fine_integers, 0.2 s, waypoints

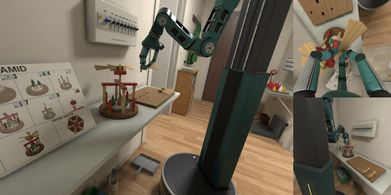R 462 -47 1026, 21 1 -98, -7 100 0, 6, tips 0 -20 153, 5 3 153, -7 4 152. Base. Camera 605 722 1112, -20 -92 -32, -98 18 9
46238,-4666,102637,-1045,29308,78,609,0,-2014,15295,547,316,15264,-657,379,15207,0,0,0

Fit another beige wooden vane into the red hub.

47968,-4586,103239,-993,29248,-103,0,0,-721,14750,-898,-524,14336,562,-374,14392,1,1,0
